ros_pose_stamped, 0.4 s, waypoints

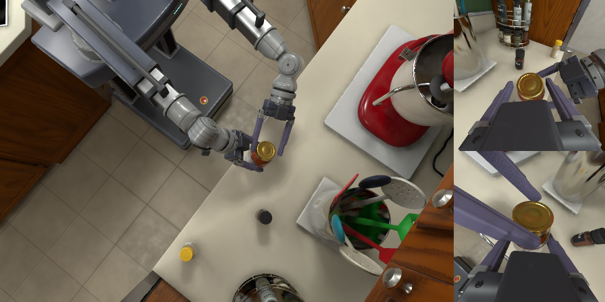R 651 -156 988, 63 27 -73, 56 -81 19, 69. L 656 -135 1051, 34 -82 -46, -85 -48 21, 70. Camera 650 -319 1887, -10 13 -99, 80 60 0
right_pose: {position: {x: 0.6513, y: -0.1564, z: 0.9879}, orientation: {x: -0.876, y: -0.311, z: -0.369, w: 0.024}}
right_gripper: {position: 0.0690}
left_pose: {position: {x: 0.6563, y: -0.1350, z: 1.0508}, orientation: {x: 0.765, y: -0.383, z: 0.393, w: 0.337}}
left_gripper: {position: 0.0703}

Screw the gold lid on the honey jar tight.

right_pose: {position: {x: 0.6501, y: -0.1582, z: 0.9902}, orientation: {x: -0.888, y: -0.269, z: -0.373, w: -0.022}}
right_gripper: {position: 0.0591}
left_pose: {position: {x: 0.6550, y: -0.1347, z: 1.0511}, orientation: {x: 0.788, y: -0.326, z: 0.401, w: 0.335}}
